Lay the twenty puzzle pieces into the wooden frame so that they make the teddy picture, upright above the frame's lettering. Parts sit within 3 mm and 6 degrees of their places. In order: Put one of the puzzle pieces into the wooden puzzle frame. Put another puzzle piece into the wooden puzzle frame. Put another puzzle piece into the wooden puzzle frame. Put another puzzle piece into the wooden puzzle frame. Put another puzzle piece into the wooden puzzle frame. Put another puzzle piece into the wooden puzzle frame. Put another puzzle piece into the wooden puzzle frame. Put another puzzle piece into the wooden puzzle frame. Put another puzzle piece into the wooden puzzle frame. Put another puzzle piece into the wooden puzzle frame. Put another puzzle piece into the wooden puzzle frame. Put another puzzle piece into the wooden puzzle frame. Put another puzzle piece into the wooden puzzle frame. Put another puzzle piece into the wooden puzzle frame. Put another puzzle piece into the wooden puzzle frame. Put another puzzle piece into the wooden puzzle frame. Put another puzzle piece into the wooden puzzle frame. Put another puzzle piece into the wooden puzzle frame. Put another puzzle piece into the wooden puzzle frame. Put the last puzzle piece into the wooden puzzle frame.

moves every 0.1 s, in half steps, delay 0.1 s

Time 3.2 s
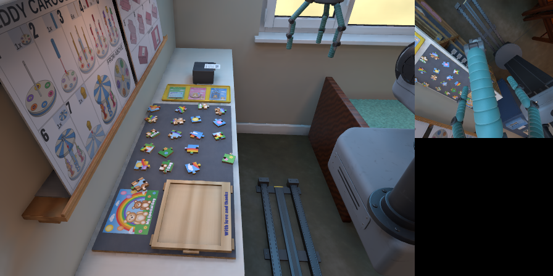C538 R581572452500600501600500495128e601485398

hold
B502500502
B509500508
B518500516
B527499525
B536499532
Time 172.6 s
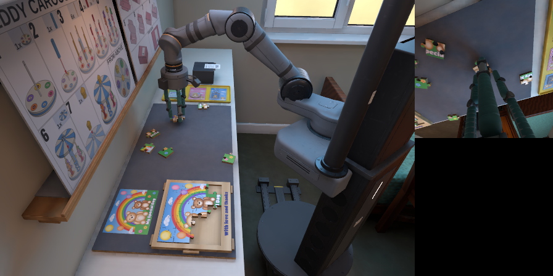C538 R470649476500600500464500593046e526559468

R502496487500496500500
R506494473500492500500
R511492443500482500500
R517492418500474500500
R519494395500468500500
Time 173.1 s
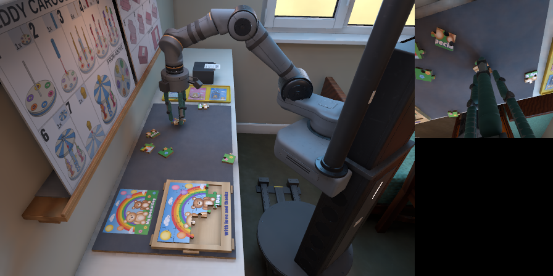C538 R472648467500600500455500589046e528557465

R521496385500464500500
R522498381500462500500
R522498381500462498500
R522500381500462498500
R520500381500464500500
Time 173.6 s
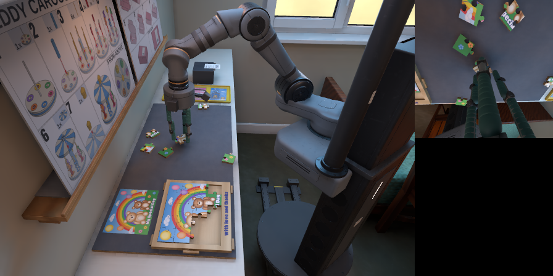C538 R478647436500600501428499569046e532552449

R522500379498462500500
R520500381498462498500
R520500381500462498500
R520502381500462500500
R522500379498464500500
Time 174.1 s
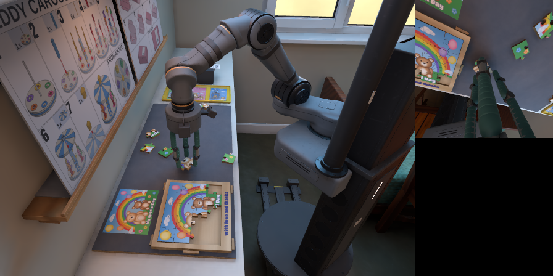C538 R484647403500600501408500539046e532552431

R522500381498464500500
R520500381498462500500
R520500381498462500500
R519500387498464500500
R517500398498468500500
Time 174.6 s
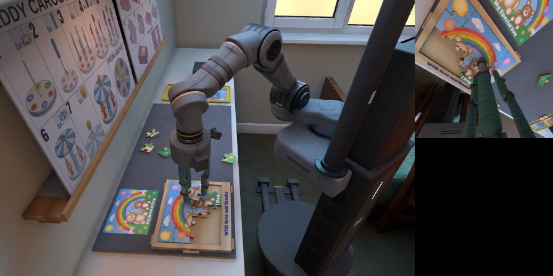C538 R491647370500600500400500504046e532556411

R515502418500476502500
R510506439500482502500
R506508464498488500500
R501508484
R499506496498498500500
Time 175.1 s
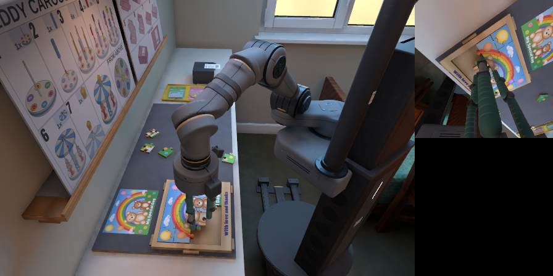C538 R494648353500600500401500486046e532561396

hold
hold
R500500500
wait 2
R500502500
R500504500498500498500
hold
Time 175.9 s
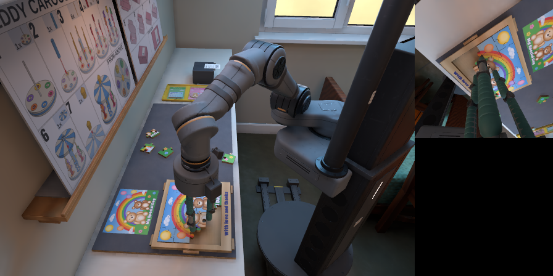C538 R494649352499600499401499485046e532561396

hold
hold
hold
R502500500500500502500
R502504500
R500506502
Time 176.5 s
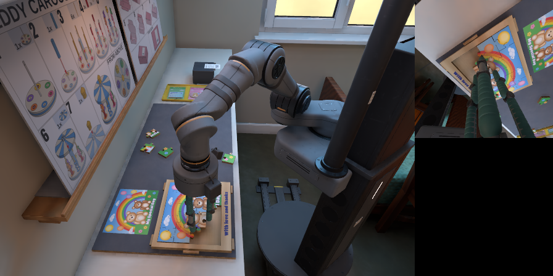C538 R494649352500600499401499485046e532561397

hold
hold
hold
R500502498
R500504498500498502510
hold
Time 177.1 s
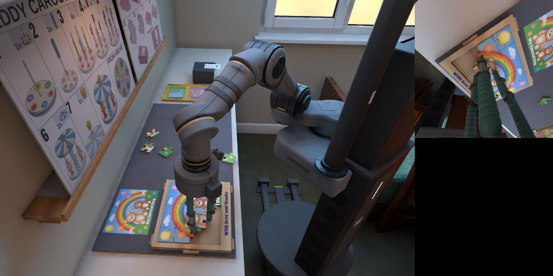C538 R494650352499600499401499485046e532561397

hold
hold
hold
hold
R500496500
R498492502
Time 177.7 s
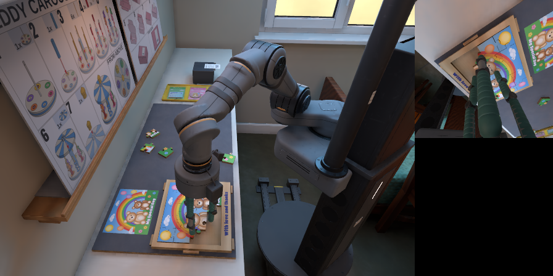C538 R494650352498600499401498484056e532561396

R495490509498506500500
R488490522496514503500
R474490547492528503500
R461492569489542506500e498488571
R450494590487552508500
